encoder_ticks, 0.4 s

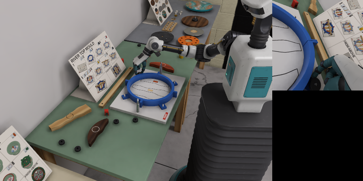R joints 13 50 90 66 -68 -26, 482 -464 49, 0 0 -100, 91 42 0, 16, tips 6 25 125, 24 68 126, 6 45 70, -10 42 62, -21 41 56. Torso joints 371. Base. Camera 442 907 970, 4 -79 -61, -100 -4 -1
2198,2616,3071,2794,1269,1747,16,6,25,125,24,68,126,6,45,70,-10,42,62,-21,41,56,371,0,0,2048

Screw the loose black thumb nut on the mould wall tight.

2199,2616,3071,2794,1269,1747,0,7,43,123,25,51,123,6,45,69,-10,42,62,-21,41,56,371,0,0,2048
